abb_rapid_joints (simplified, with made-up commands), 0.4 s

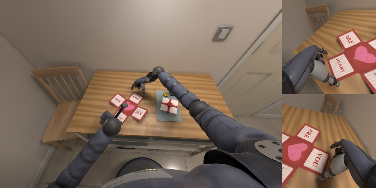R joints 44 21 -38 66 69 -66 -21, 609 -92 44, -22 22 -95, 71 71 0, 66, tips 15 -8 124, 15 102 124, 6 43 74, -10 40 66, -21 39 59. L joints 8 16 -47 122 -22 -100 93, 426 90 43, 21 -22 -95, -71 -70 0, 66, tips 15 9 124, 15 -102 124, 7 -43 74, -10 -40 66, -21 -39 59. Torso joints 731. Base. Head -12 52. Camera 124 -15 636, 61 -12 -78, -20 -98 0
T_ROB_R: MoveAbsJ [43.6,20.5,-38.4,66.5,68.6,-66.2,-21.0], v10, fine, tool0;
T_ROB_R: g_MoveTo 66.3;
T_ROB_R: Set_thumb [14.7,-8.5,124.1];
T_ROB_R: Set_index [14.9,102.2,124.4];
T_ROB_R: Set_middle [6.4,43.3,74.3];
T_ROB_R: Set_ring [-9.7,40.1,65.9];
T_ROB_R: Set_little [-21.3,38.7,59.2];
T_ROB_L: MoveAbsJ [7.7,16.2,-47.1,121.8,-21.6,-100.2,93.2], v10, fine, tool0;
T_ROB_L: g_MoveTo 66.3;
T_ROB_L: Set_thumb [14.9,8.6,124.0];
T_ROB_L: Set_index [14.9,-102.3,124.5];
T_ROB_L: Set_middle [6.5,-43.2,74.2];
T_ROB_L: Set_ring [-10.2,-39.9,66.3];
T_ROB_L: Set_little [-21.1,-39.3,59.3];
Set_torso [731.2];
Set_base [0.0,0.0,0.0];
Set_head [-11.5,51.7];

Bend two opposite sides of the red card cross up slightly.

T_ROB_R: MoveAbsJ [41.9,19.6,-38.4,63.4,68.7,-63.5,-24.3], v80, fine, tool0;
T_ROB_R: g_MoveTo 66.7;
T_ROB_R: Set_thumb [14.8,-8.6,124.4];
T_ROB_R: Set_middle [6.4,43.3,74.4];
T_ROB_R: Set_ring [-9.8,40.2,65.4];
T_ROB_R: Set_little [-21.0,38.7,59.2];
T_ROB_L: MoveAbsJ [5.5,16.8,-47.6,118.3,-22.7,-95.4,95.6], v80, fine, tool0;
T_ROB_L: g_MoveTo 66.7;
T_ROB_L: Set_thumb [14.9,8.7,124.5];
T_ROB_L: Set_middle [6.5,-43.2,74.3];
T_ROB_L: Set_ring [-10.2,-39.8,66.3];
T_ROB_L: Set_little [-20.7,-39.4,58.9];
